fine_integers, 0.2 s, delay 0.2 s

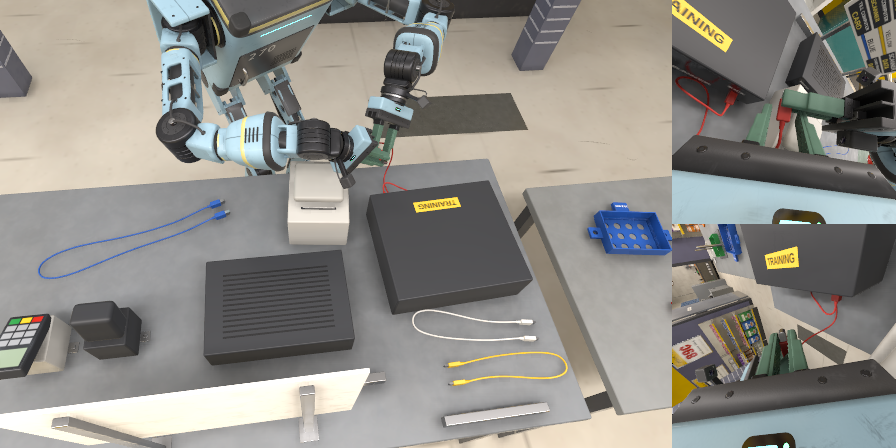R 653 -57 203, 27 78 -57, -20 -53 -82, 12. L 633 -47 200, 45 -63 -63, -28 -78 57, 34. Base. Camera 1097 -592 1012, -38 35 -85, 61 79 5
65295,-5738,20273,-21485,3785,-1816,1181,63300,-4657,19985,23597,-1390,7087,3380,0,0,0

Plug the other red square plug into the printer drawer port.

65294,-5721,20284,-21484,3779,-1816,0,63295,-4666,19992,23617,-1288,7129,0,-1,2,0
